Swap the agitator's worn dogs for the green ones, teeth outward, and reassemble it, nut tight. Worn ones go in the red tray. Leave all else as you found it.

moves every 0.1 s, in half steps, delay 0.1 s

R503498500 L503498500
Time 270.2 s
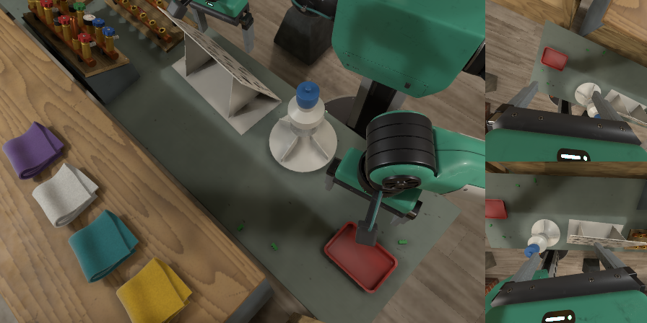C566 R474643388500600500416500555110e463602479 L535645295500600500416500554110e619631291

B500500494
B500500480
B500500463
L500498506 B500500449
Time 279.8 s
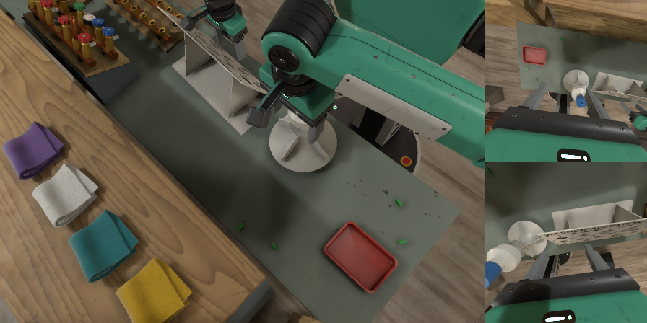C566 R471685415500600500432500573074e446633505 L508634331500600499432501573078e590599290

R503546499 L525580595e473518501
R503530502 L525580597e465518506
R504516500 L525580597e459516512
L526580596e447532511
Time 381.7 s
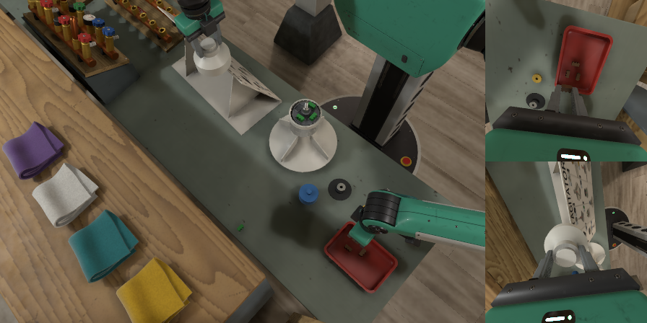C566 R458675411500600500578500563051e446628503 L554737297501600500431501427021e639650275

L533548434
L520538458
L510530480
L503516495
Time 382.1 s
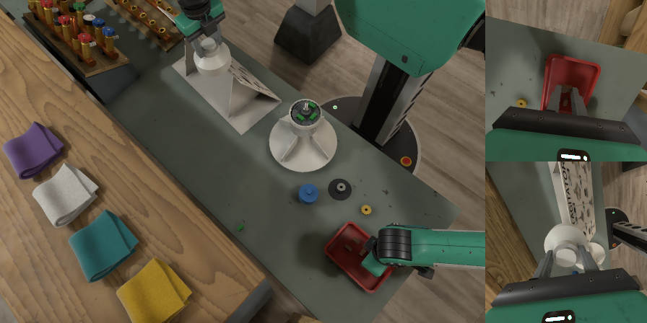C566 R458675410500600500578500563051e446628503 L561748283500600500431500427021e645653276

hold
L501498503
hold
hold
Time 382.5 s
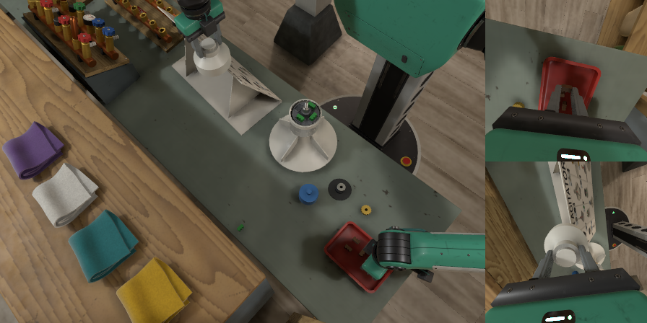C566 R458675411500600500578500563051e446628503 L561751282500600500431500427021e645654276

hold
L499498502
hold
hold
L501498503
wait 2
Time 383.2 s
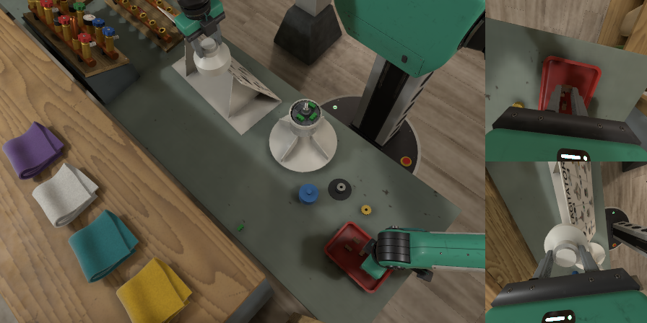C566 R458675410500600500578500563051e446628503 L561751283500600500431500427021e644654276

L502520501
L502540501e481512497
L502542501
L502530501500500500514
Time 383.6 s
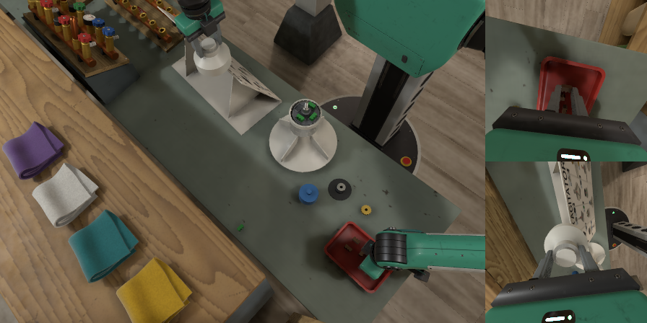C566 R458675411500600500578500563051e446628503 L561756283501600500431500428021e643655276

L503516502500500500507
L502500501
L500472500
L496448502499502502514
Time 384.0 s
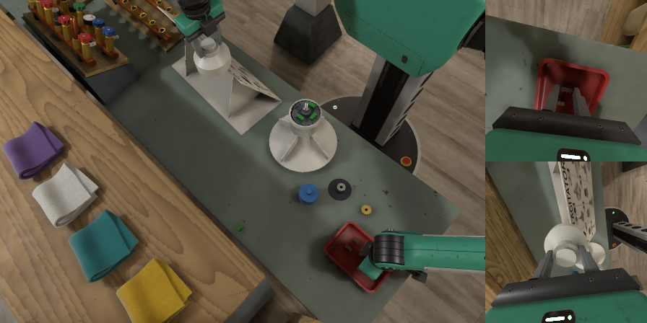C566 R458675410500600500578500563051e446628503 L561759283501600500431500428028e641657276

L486446507500508500500
L470460514500518500500
L437478524500534500500
L412492533500548500500e408504488
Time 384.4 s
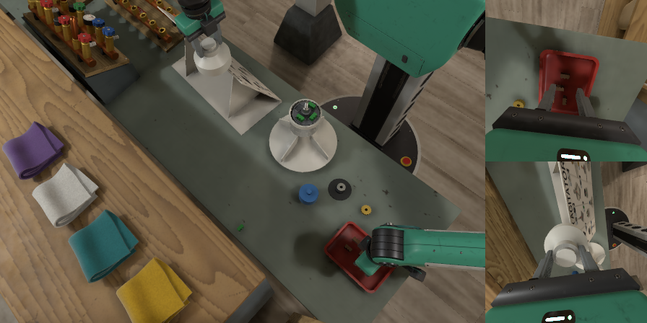C566 R458675411500600500578500563051e446628503 L556749284500600499424500434042e641654275

L393498540500558500500e382502491
L386500543500562500500
L385500545500562500500
L385500545502562501500
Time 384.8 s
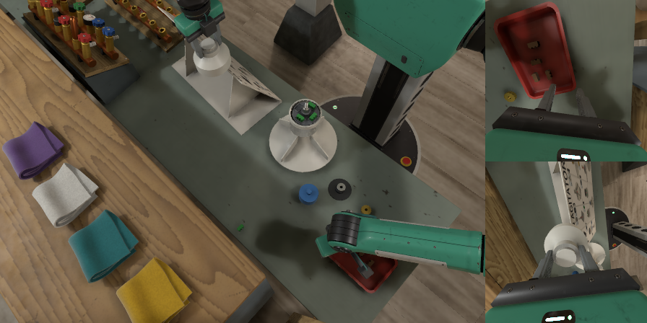C566 R458675410500600501578500563051e446628503 L532749293501600500404500472042e618654274

L384500544502564501500
L384500544499564502500
L382500545499564502500
L384500544501564503500
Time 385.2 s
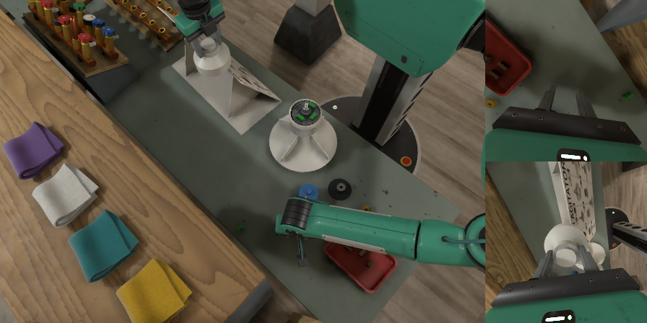C566 R458675411500600501578500563051e446628503 L507749303501600500402501519042e593657279

L386500543501562503500
L392500542499560502500e394512560
L405500536499552502500e406510561
L425502528499542502500
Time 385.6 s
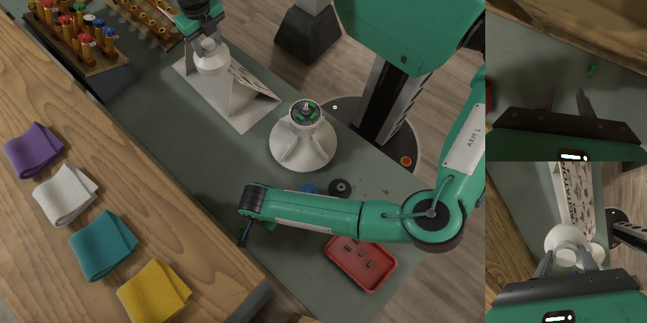C566 R458675411500600500578500563051e446628503 L482750313500600500421500561042e570660290

L456510517499526502500
L481518507499512502500
L496514500
hold
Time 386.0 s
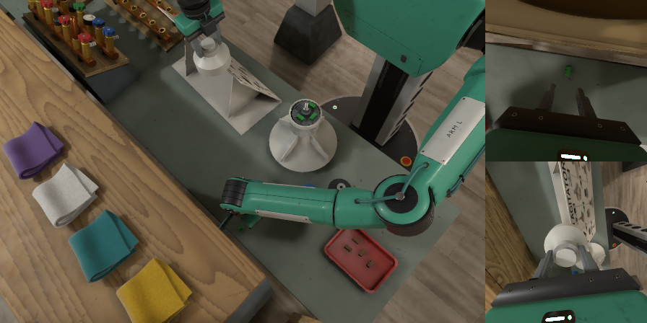C566 R458675411500600500578500563051e446628503 L474753316500600500432500573042e560663298

hold
hold
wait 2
L506498499
hold
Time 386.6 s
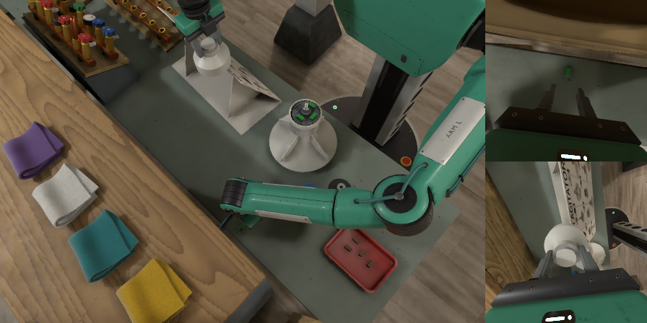C566 R458675411500600500578500563051e446628503 L473753316500600499432500573042e559663299

hold
hold
L492506487489500514500
L482516476474500529500
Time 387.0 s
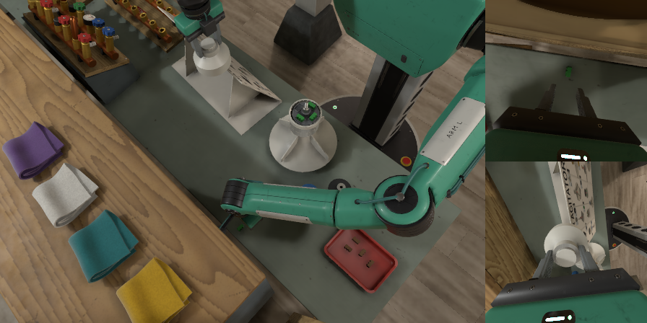C566 R458675411500600500578500563051e446628503 L474753316500600499432500573042e560663298

L480520475468500534500
L481518478469500533500
L489520488481500521500
L498522496
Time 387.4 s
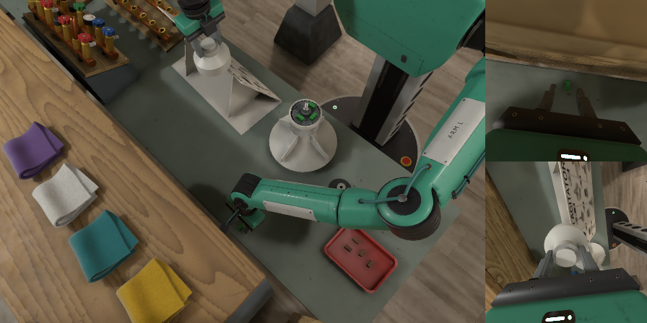C566 R458675411500600500578500563051e446628503 L469757311478595479432500573042e561662297

L503514499
L503504499500500500460
L503498499500500500460
L502498501500500500464
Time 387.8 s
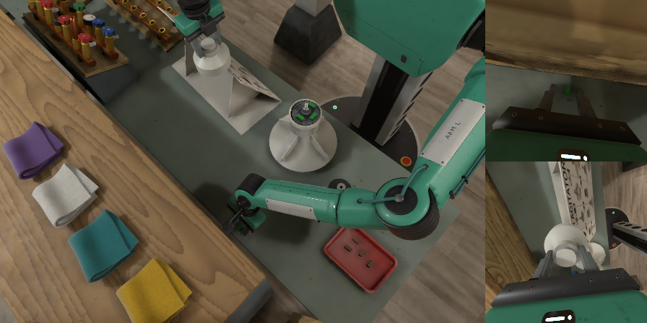C566 R458675411500600500578500563051e446628503 L468760310475594477432500573036e561664297

hold
L503496502
L507490504
L510486511
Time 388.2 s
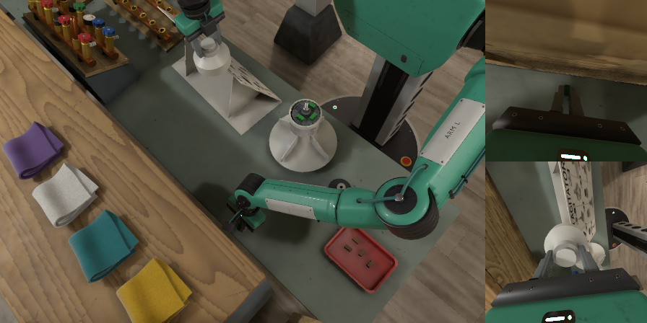C566 R458675411500600500578500563051e446628503 L468760311475594477432500573011e561664297

L519488526
L529494540
L532498547
L531500544
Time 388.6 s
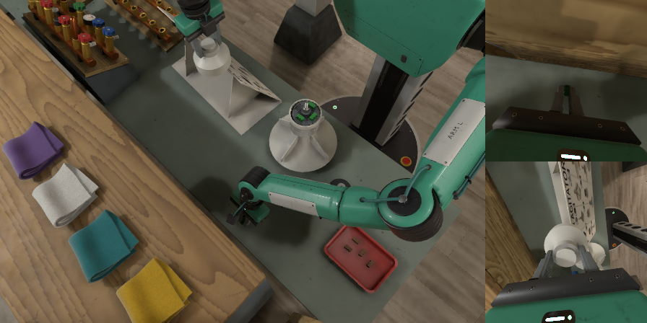C566 R458675411500600500578500563051e446628503 L472758316475594477432500573011e562663296

L524506532
L514510519500500500531
L506508509
hold
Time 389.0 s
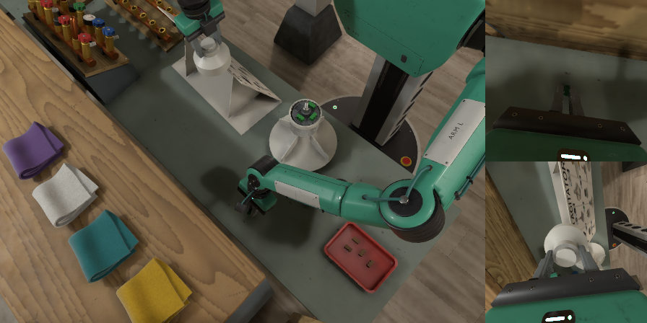C566 R458675411500600500578500563051e446628503 L476760323475594476432500573021e563663296

hold
L503496499501500498500
L503488499510500488500
L503480499519498481500
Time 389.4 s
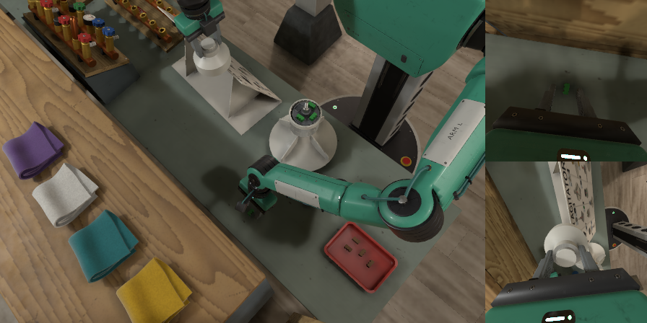C566 R458675411500600500578500563051e446628503 L477760323475594477432500573042e562664296

L502484501517482485500
L502492501510464492500
L502496501506454494500
L503496499505452496500
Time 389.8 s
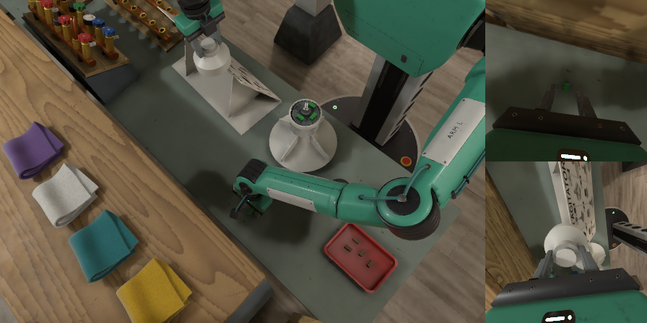C566 R458675411500600500578500563051e446628503 L477758323488598485423500563042e561663297

L503496499504454498500
L503496499506454499500
L503494499506454499500
L503496499506454499500
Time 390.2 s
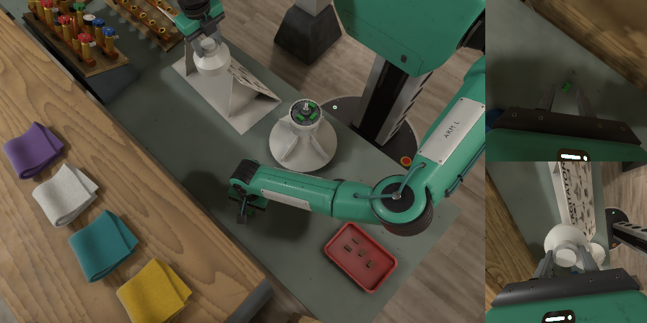C566 R458675411500600500578500563051e446628503 L477757323495599486405500533042e559665299

L503496499506454499500
L503496499507452500500
L503496499506452502500
L503496499504454500500
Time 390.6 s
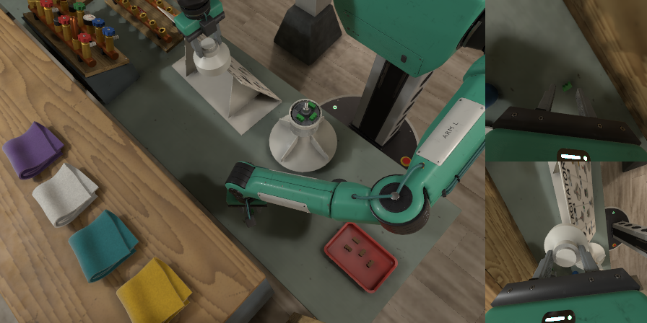C566 R458675411500600500578500563051e446628503 L477757323500600490400500498042e559667300

L502496501506456502500
L502496501506454502500
L503496499505452503500
L503496499505454503500
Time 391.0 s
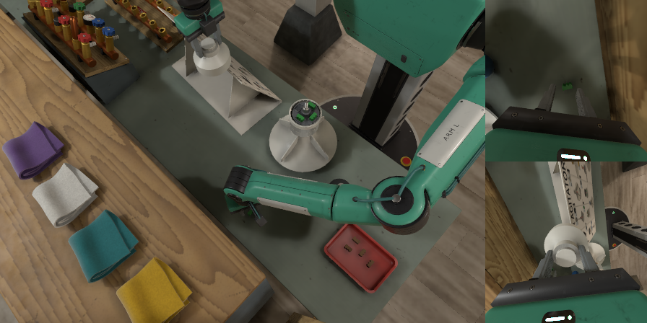C566 R458675411500600500578500563051e446628503 L476756323502600495407500464042e560668300

L503496499505454503500
L502496501504458505500
L502498501502474504500
L503498499
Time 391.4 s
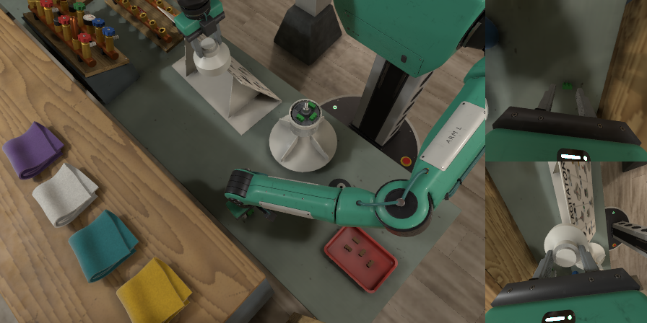C566 R458675411500600500578500563051e446628503 L476756323500600499424500435042e562670299

L503498499500498500500
hold
hold
L501508498500498500500
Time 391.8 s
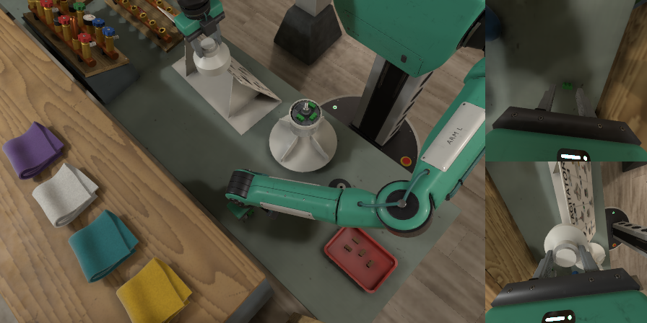C566 R458675411500600500578500563051e446628503 L477756323500600500427500432042e562670298

L500518496500496500500
L500522496
L503518499
L502510501
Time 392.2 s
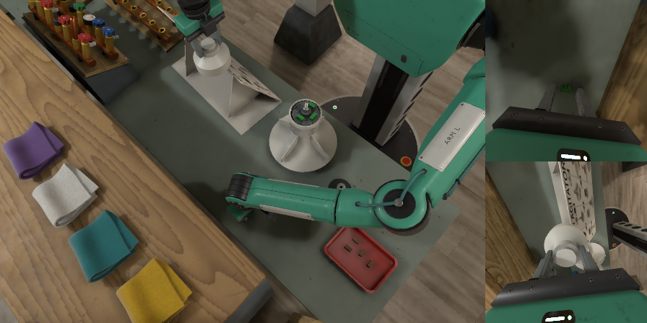C566 R458675411500600500578500563051e446628503 L476760322500600500428500430042e561672300

hold
hold
L504498500500500500460
L504498500500500500460
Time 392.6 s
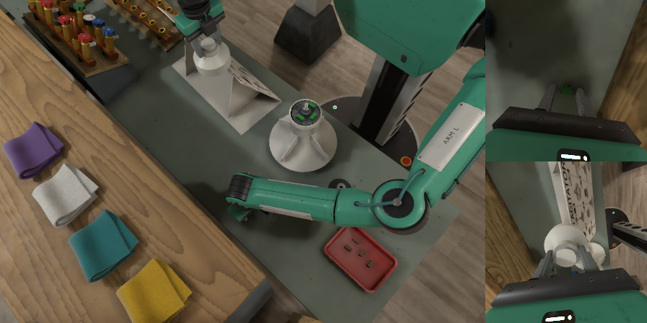C566 R458675411500600500578500563051e446628503 L476761322500600500428500430040e561673300

L503498499500500500471
hold
hold
hold
L515470521500532500500e502476489
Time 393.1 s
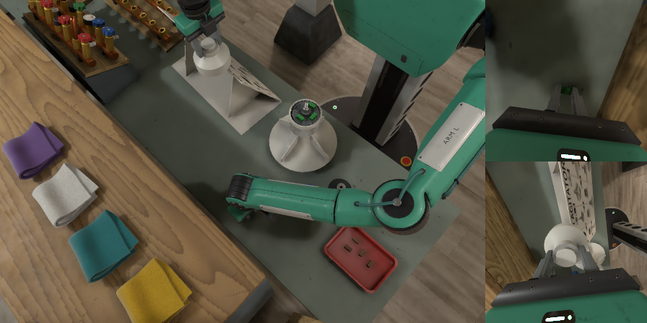C566 R458675411500600500578500563051e446628503 L476761322501600500428500430021e561673300

L528442545500564500500
L536426554502582501500
L540422559502590501500
L541420562501594498500
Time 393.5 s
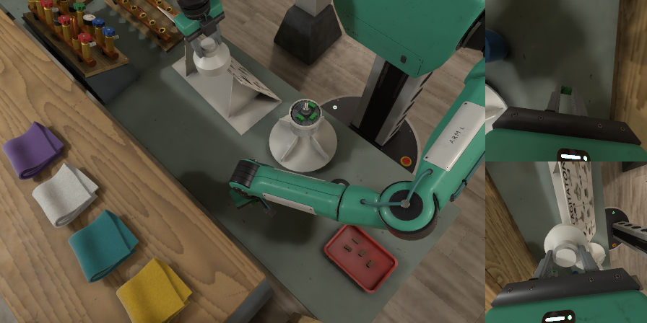C566 R458675411500600500578500563051e446628503 L481751330500600499407500463021e563666296

L541420562501594498500
L539420561501594498500
L539420561501594498500
L541418562501594498500
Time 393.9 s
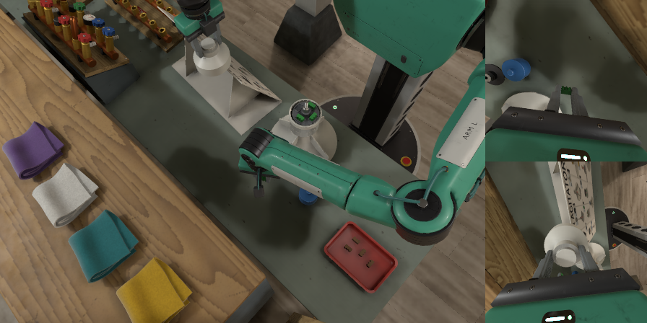C566 R458675411500600500578500563051e446628503 L489734343499600499405500531021e564655293

L541418562500594500500
L541420562501594498500
Re498500499 L539420561501594498500e490450508
L539418561503592499500
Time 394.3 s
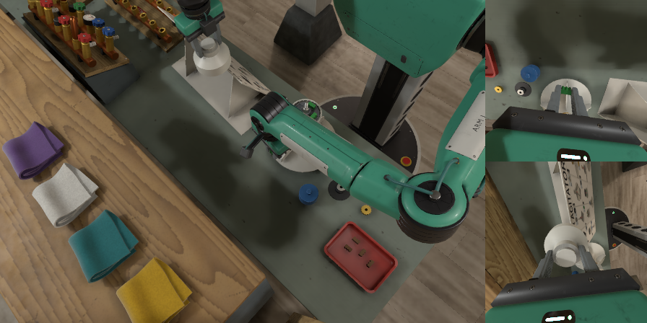C566 R458675411500600500578500563051e446628503 L497718356500600499447500585021e564645293

L540420564503592499500
L543430566500594500500
L544442569500594500500
L547464571500590500500
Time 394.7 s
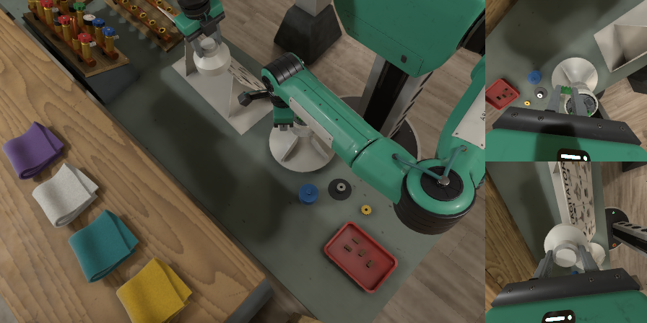C566 R458675411500600500578500563051e446628503 L505701369499600500513500599021e561635295

L545488570500580500500
L535518553500556500500
L522540533501532498500e479518517
L512548515501514498500e490526505
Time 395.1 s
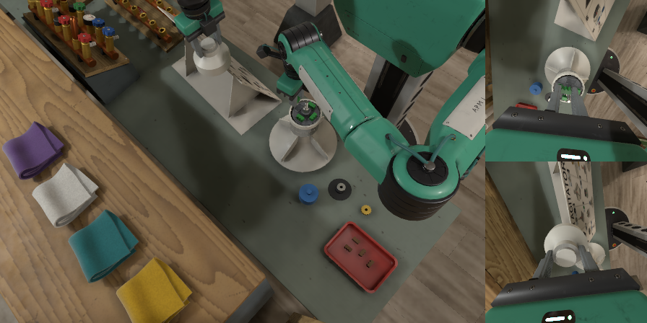C566 R458675411500600500578500563051e446628503 L514699383500600500564501577021e555634300

L505542503e496526500
L503526499
hold
hold
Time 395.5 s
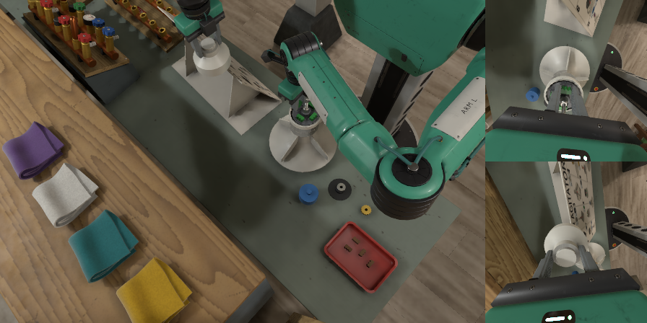C566 R458675411500600500578500563051e446627503 L515707385501600500569500572021e553639301

hold
L504498500
L506502499
L504504498
L504506498
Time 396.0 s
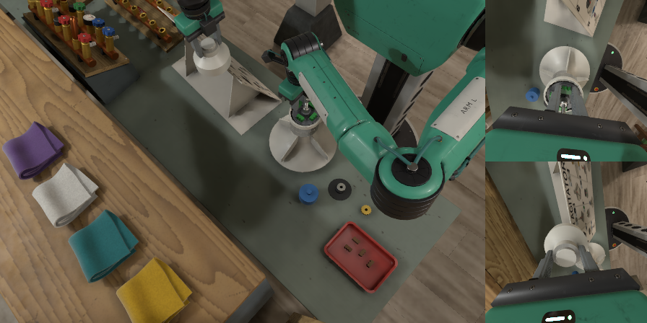C566 R458675411500600500578500563051e446627503 L515708385500600500569500572021e554639301

L503508499
L504508500
L504506500
L503504499
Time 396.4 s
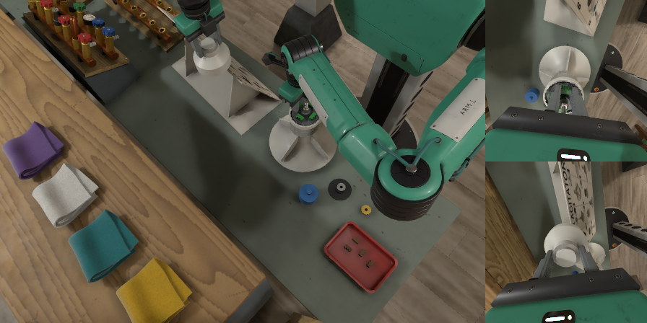C566 R458675411500600500578500563051e446627503 L515710385500600500569500573021e554640301

hold
L503498499
hold
hold
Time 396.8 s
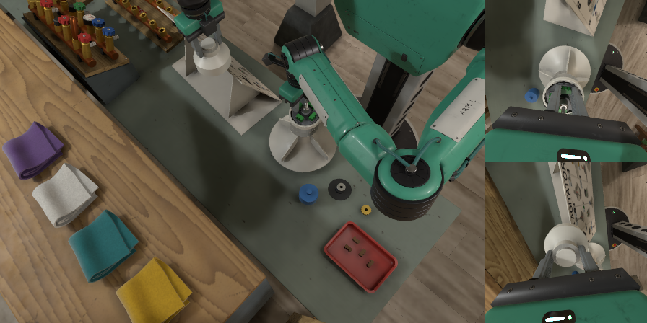C566 R458675411500600500578500563051e446627503 L515710385500600500569500572021e554640301

hold
hold
hold
L503500499500500500515
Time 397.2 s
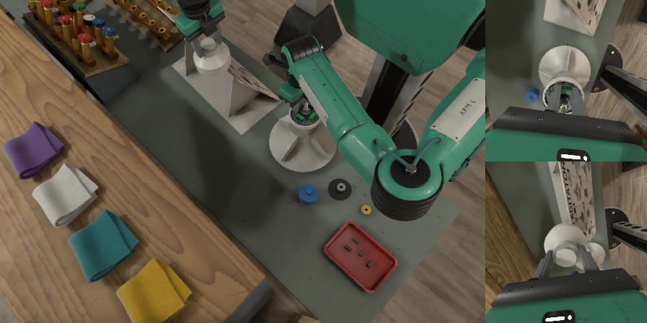C566 R458675411500600500578500563051e446627503 L515710385500600500569500573021e554640301

L503500499500502500512
hold
hold
L502492501
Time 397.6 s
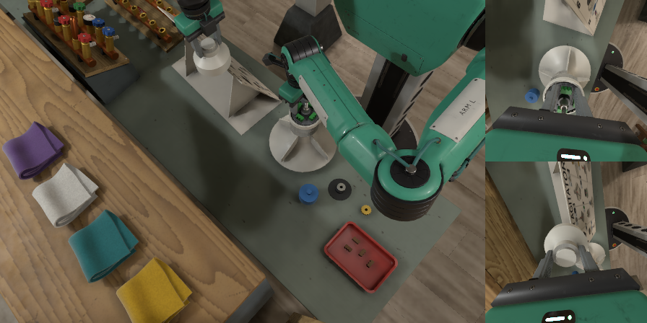C566 R458675411500600500578500563051e446627503 L515710385501600500570500572033e554640301

L502468501
L504442498499498502513
L510430492
L517436480500494500500
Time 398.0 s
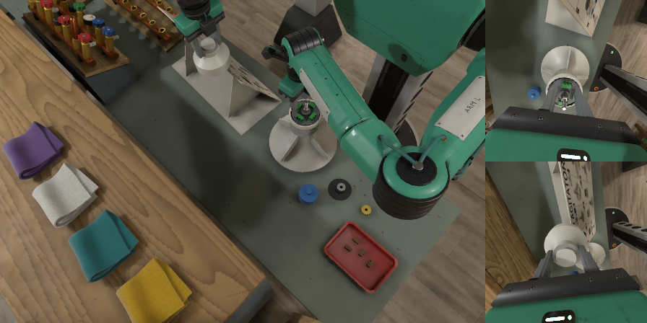C566 R458675411500600500578500563051e446627503 L515702384500600500569500572044e554636301

L534458455502482501500
L549486432502472501500
L559522419501464498500
L562552416499460497500
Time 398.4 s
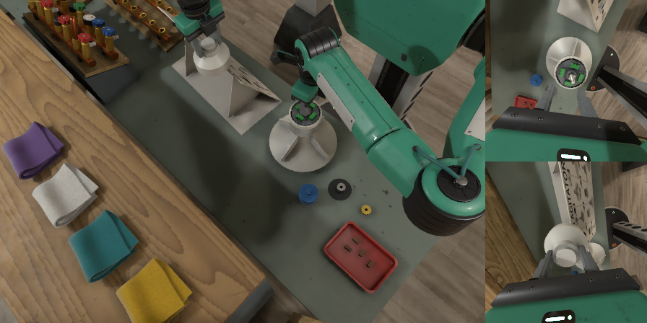C566 R458675411500600500578500563051e446627503 L523695373499600500557500582046e565632293

L559572419498460499500e591540447
L560580422500460500500e596544455
L560582422500458500500e601544458
L558582421500458500500
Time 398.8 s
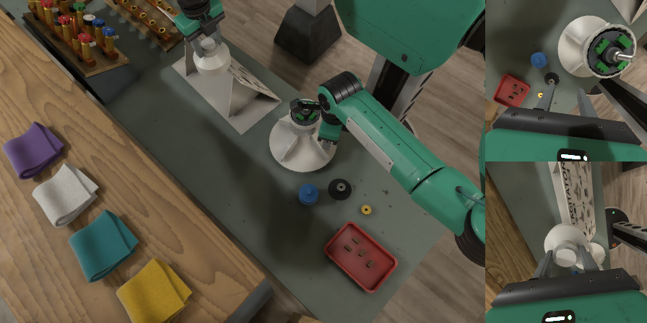C566 R458675411500600500578500563051e446628503 L535711356500600501530499595046e585640281

L554584428500460500500
L547584438498464499500
L532586459498478499500
L516586479
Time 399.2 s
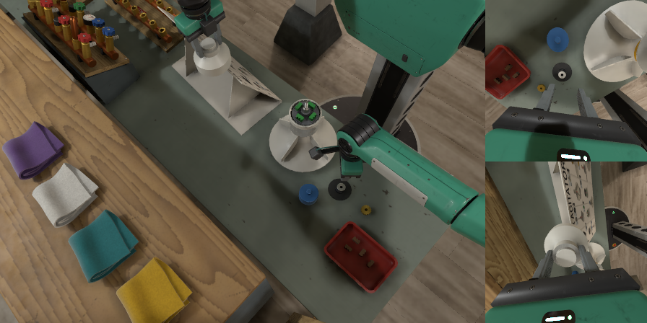C566 R458675411500600500578500563051e446628503 L545730341500600500502500600046e605650275

L506588494
L503586499499500502500
L503572502
L502552501
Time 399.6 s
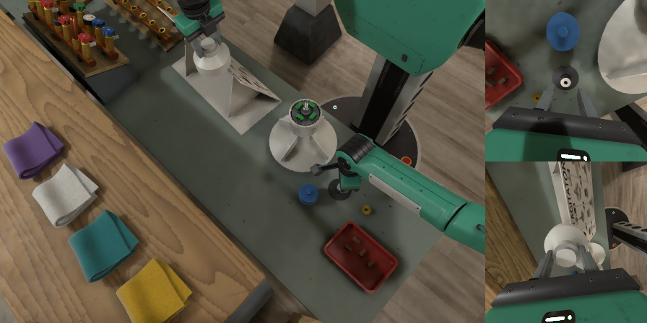C566 R458675411500600500578500563051e446628503 L546749339500600500501500600046e608661276

L502526501
L503508499
hold
hold
L502498501
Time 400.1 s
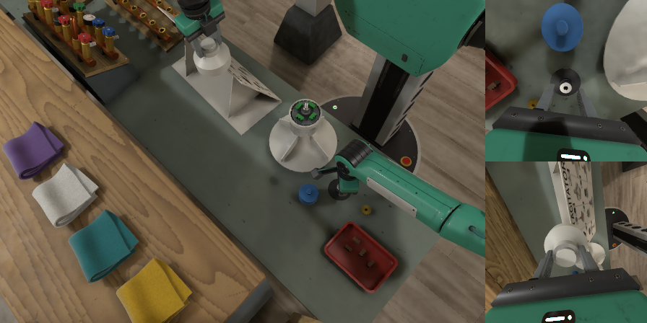C566 R458675411500600500578500563051e446628503 L546754339500600500501500600046e607665277

hold
hold
L501498503
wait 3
L504516498e494500501
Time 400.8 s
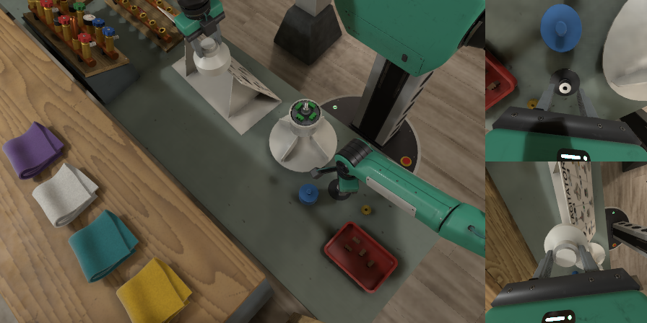C566 R458675411500600500578500563051e446628503 L546754339500600500501500600046e607665277

L504532498e496510502
L501532498
L503524499
L503514499
